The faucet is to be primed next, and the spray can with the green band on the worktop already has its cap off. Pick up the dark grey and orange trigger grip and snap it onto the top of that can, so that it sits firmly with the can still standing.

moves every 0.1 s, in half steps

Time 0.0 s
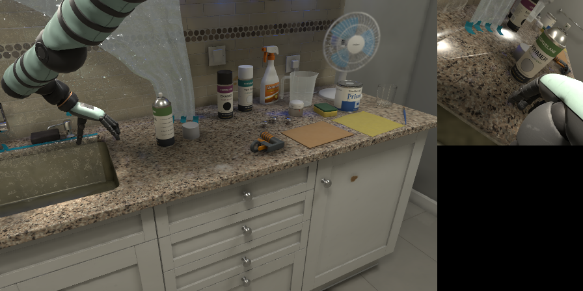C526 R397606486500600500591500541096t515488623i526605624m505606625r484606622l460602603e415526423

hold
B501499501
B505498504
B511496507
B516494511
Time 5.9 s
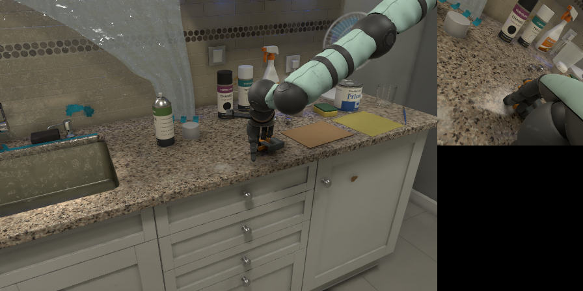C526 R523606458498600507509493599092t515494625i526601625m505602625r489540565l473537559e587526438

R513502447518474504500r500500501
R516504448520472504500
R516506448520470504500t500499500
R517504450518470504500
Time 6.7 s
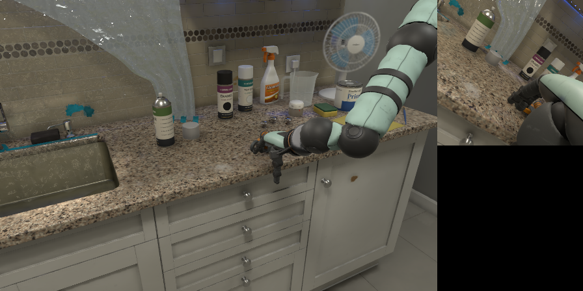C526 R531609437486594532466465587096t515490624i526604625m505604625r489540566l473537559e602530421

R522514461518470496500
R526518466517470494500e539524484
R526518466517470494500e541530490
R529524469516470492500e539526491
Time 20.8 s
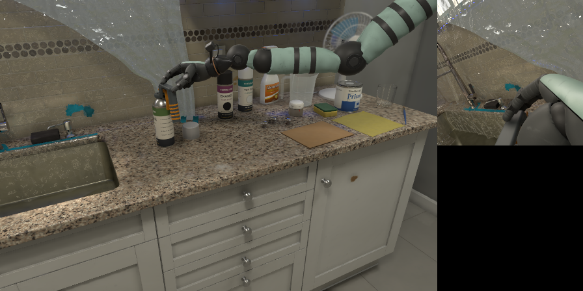C526 R459566495425550457445490583061t515507624i523569624m505597625r488543556l472540551e595547484

R500512500t502535494m500471496
R500510500t502533495i500501500m500473497r500500499l500500499
R500506500497500499500t501528496i500503500m500475497
R503508501497500497500t501523498i501505501m500477498
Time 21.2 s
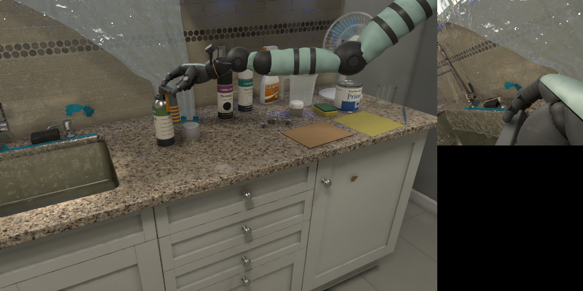C526 R459568495425550456445491583061t515508624i523569624m505598625r488543556l472540551e595547484

R505512502494500496500t501520498i501507501m500478498
R506516504494500494500t501518499m500479499
R508520504493500492500
R508524504490500491500t503522498i500502500m500473497
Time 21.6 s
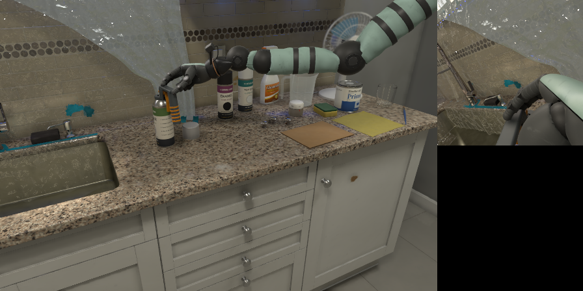C526 R459568495426550454445494583063t513507624i523573625m505597625r488543555l472540550e595547484

R510528505490502491500t504532495i500496499m500469495
R510532505492502490500t505536493i500494499m500467495
R511534502492500490500t506537493
Rt504539492i500496499m500472496
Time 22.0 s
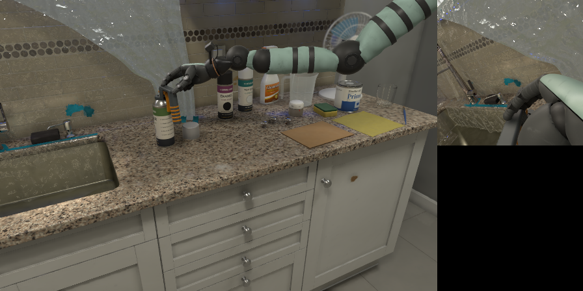C526 R459568496426549453444496583062t513507624i523572624m505596625r488543555l472540550e595547485

Rt504537493i500497500
Rt504534494i500498500m500474497
R509528501497502491500t504529496i500500501m500476498
R508522499500502494500t503525497i500502500m500478498
R506518500503502497500t503522498i500503501m500479499
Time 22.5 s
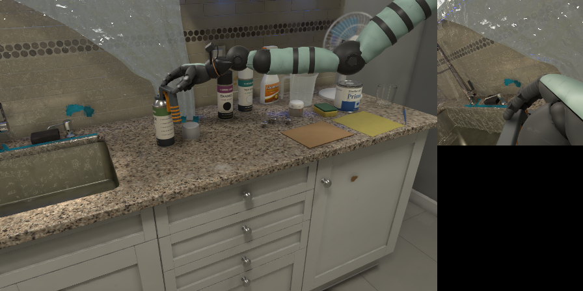C526 R459568495426549454444495583063t513508624i523573624m505598625r488543555l472540550e595547485

R502510499504502499500t502519499i501504501m500480499
R499504498504502499500
R499498498504502501500t500523497i500501500m500478498
R499492498t500531495i500495499m500474497
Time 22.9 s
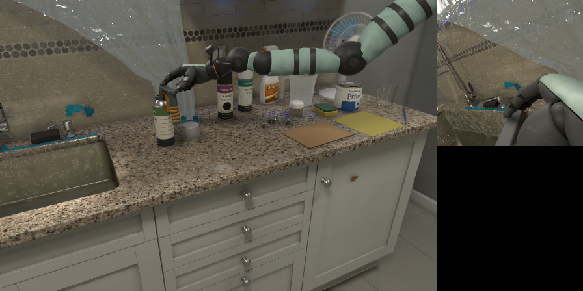C526 R459568495425550457445490583064t515507625i523576625m505598625r488543555l472540550e595547484

R500488500t501538492i499491498m500471496
R498488501500500500500m500470496
Rt502535493i500497499m500471496
Rt501529495i500503501m500472497
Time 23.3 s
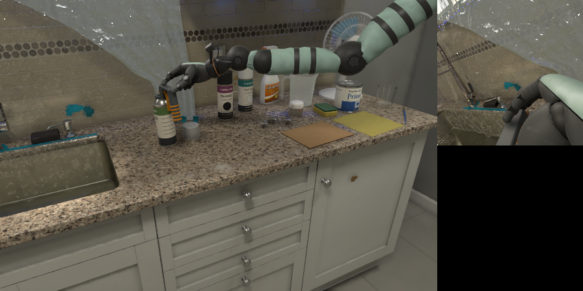C526 R459567495426550456445491583058t514510624i522568623m505599625r488543555l472540550e595547484

Rt500522497i501506501m500475498
Rt499516499i501508502m500478499
Rt499513499i501508501m500480499
Rt499513499m500481499
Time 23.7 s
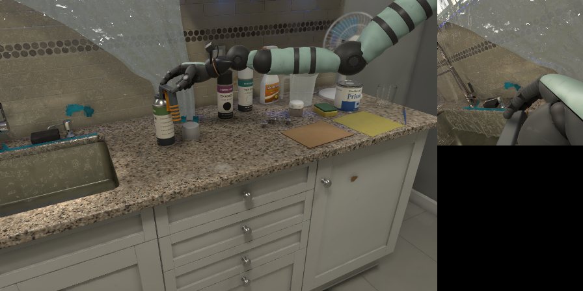C526 R459567495425550456445491583065t514507624i523576625m505598626r488543555l472540550e595547484

Rt500522498i500499500m500479498r500500501l500500501
Rt502534495i499492499m500474497
Rt502539492i499489498m500471496
Rt502539492
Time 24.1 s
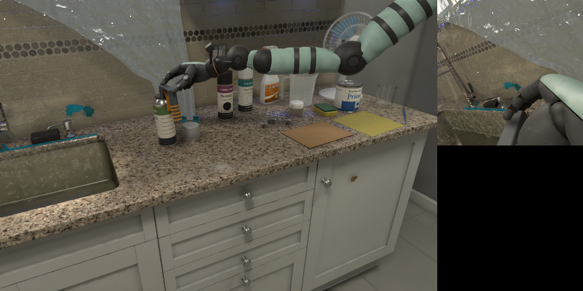C526 R459567495425550456445491583061t514508624i523571624m505598626r488543556l472540551e595547484

Rt502536493i500497500
Rt501531495i500502501m500471497r500500499
Rt501525496i501505501m500474497l500500499
Rt500518498i501508501m501477498
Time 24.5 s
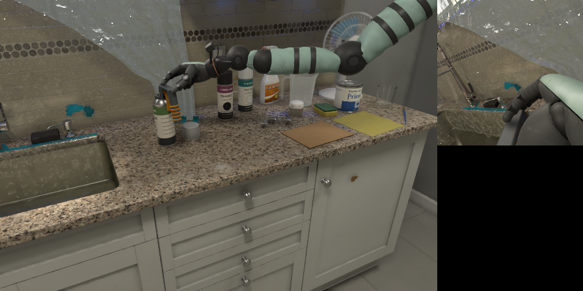C526 R459567495425550456445491583060t513509624i523570625m505599626r488543556l472540551e595547484

Rt500513499i501509501m501480499
Rm501481499
Rt500519498i500501500m501479498
Rt501530496i500494499m500475497r500500501l500500501
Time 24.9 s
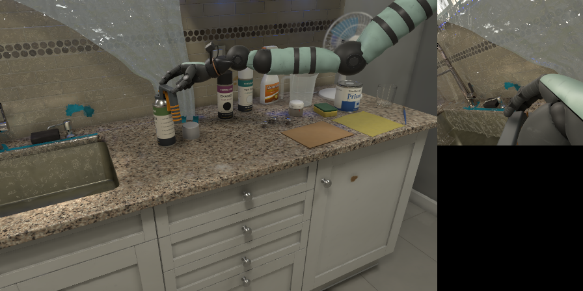C526 R459567495425550456445491583066t513507624i523578625m505597626r488543555l472540550e595547484

Rt502539492i499489498m500471495
hold
Rm500470495
Rt502532495i500501501m500471497r500500499
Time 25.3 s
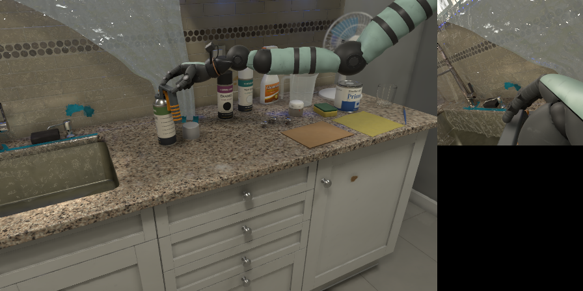C526 R459567495425550456445491583059t513510624i522568624m505599625r488543556l472540551e595547484

Rt502524497i501505501m501474498l500500499
Rt501517498i501508501m501477498
Rt500512499i501509501m501480499
Rt500510500i501507501m501482499
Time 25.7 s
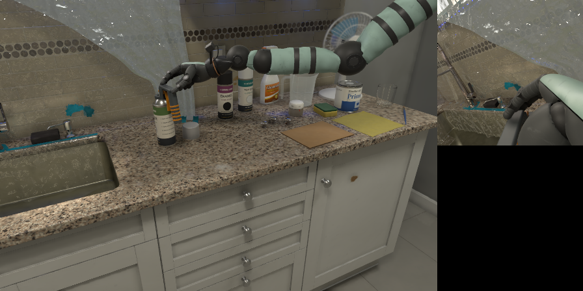C526 R459567495425550456445491583063t513509624i523574625m505599625r488543555l472540551e595547484

Rt500517499i500502500m501480498
Rt501530496i500494499m501477497r500500501l500500501
Rt503541492i499489498m500473496
Rt503541492i499490499
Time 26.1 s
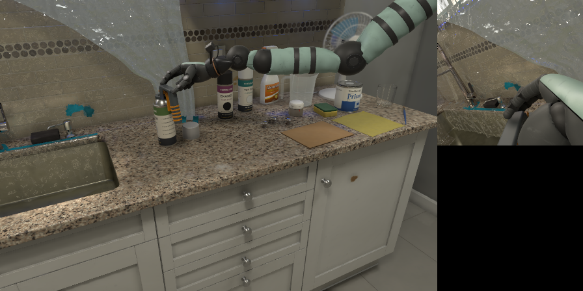C526 R459567495425550456445491583062t513508624i523572624m505597625r488543556l472540551e595547484

Rt503538493i500495500m500471496
Rt502531495i500501501m500471497
Rt501524497i501505501m501474498r500500499l500500499
R500500500t500515499i501509501m501479499
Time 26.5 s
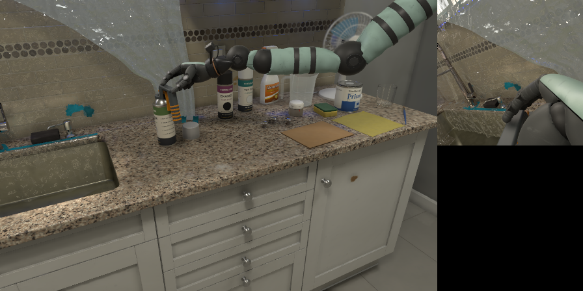C526 R459567495425550456445491583060t513510624i523570625m505599625r488543556l472540551e595547484

R500504500t500510499i501510500m501481499
R500506500m501482499
R500506500t500516499i500501500m501483499r500500501l500500501
R500506500t500508500i500498500m500493500r500500501l500500501
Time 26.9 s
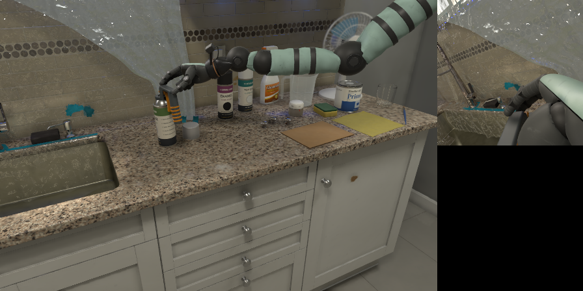C526 R459567495425550456445490583067t514506624i523579625m505597625r488543556l472540551e595547484

R500506500t500501500i500497500m500501500r500500499l500500499
Ri500499500m500502500r500500499l500500499
Rt499501500i500501500m500502500
Rt499500500m500501500
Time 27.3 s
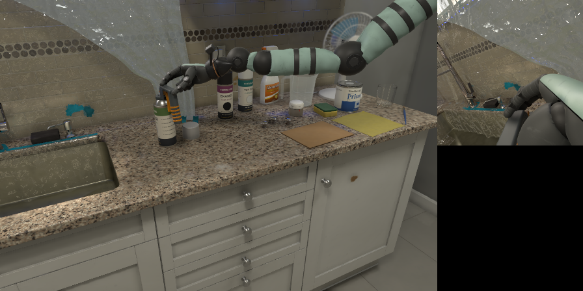C526 R459568495425550457445490583068t514505624i523577625m505599625r488543555l472540550e595547484

Rt499499500i500503500m500502500
Rt499494500i501507500m500505500r500499502l500499502
Rt500491500i501512500m500506500r500499505l500499504
Rt501494500i501513500r500499505l500499504
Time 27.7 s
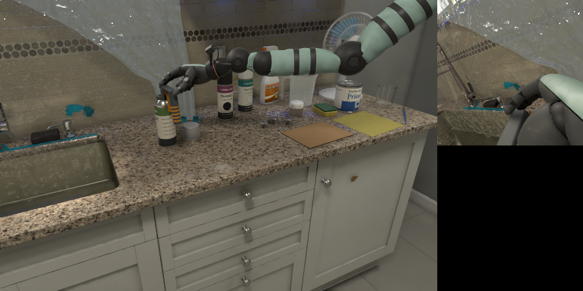C526 R459568495425550457445490583080t513499624i524585625m505604625r488542557l472539552e595547484

Rt501500500m500501500r500499505l500499505
R501496502t501499500i501508500m500501500r500499505l500499505
R503494503t501495500i501506501r500499505l500499504
R510486505t501492499i501509500
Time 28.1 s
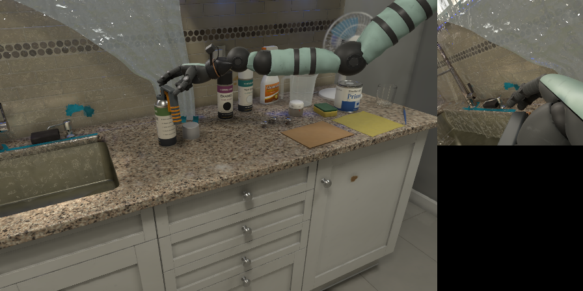C526 R459567495425550457445490583091t515495624i525598625m505606625r489541564l473538558e595547484

R515476507t500492499i501507499
R524458515i501505499
R532440521
R538424523
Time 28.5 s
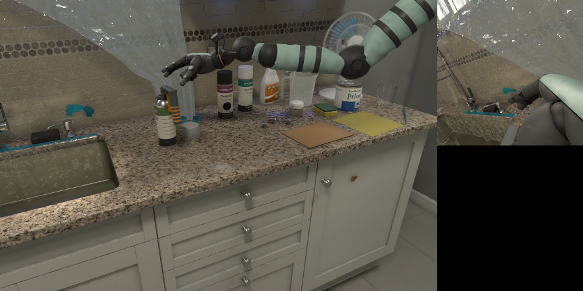C526 R464558498425550457445490583096t515487623i526605625m505606625r489540566l473538559e599551485

R542414524
R540416524
R532426519
R518452511
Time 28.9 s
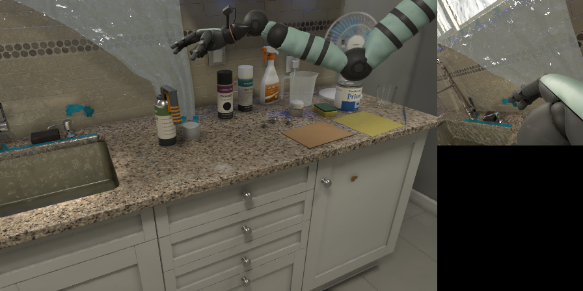C526 R472543503425550457446490583096t515487623i526606624m505606625r489540566l473538559e602552488

R506480504
hold
hold
hold
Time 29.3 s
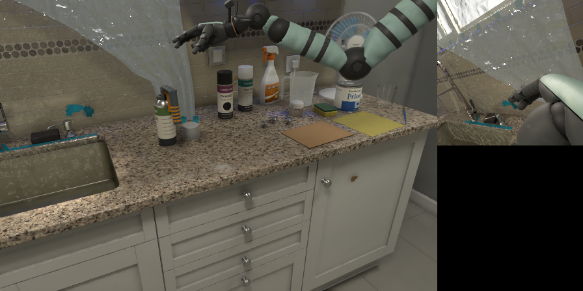C526 R474538504425550457445490583096t515487623i526606624m505606625r489540566l473538559e602552489

hold
hold
hold
hold
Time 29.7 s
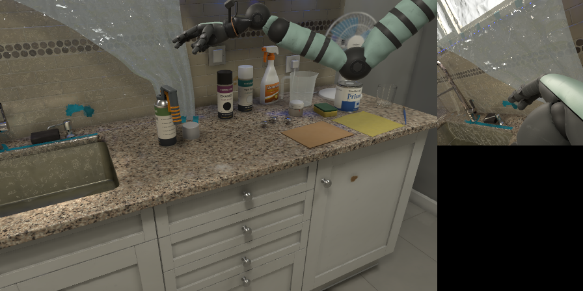C526 R473538504425550457445490583096t515487623i526606624m505606625r489540566l473538559e602552489

hold
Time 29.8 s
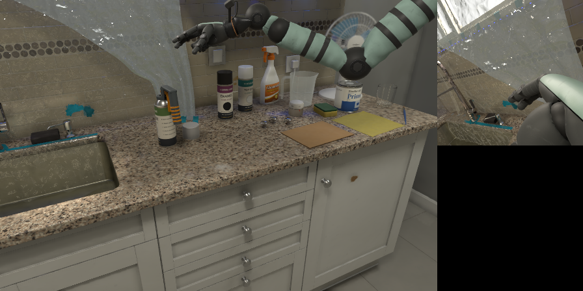C526 R473538504425550457445490583096t515487623i526606624m505606625r489540566l473538559e602552489

hold
hold
hold
hold
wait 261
done
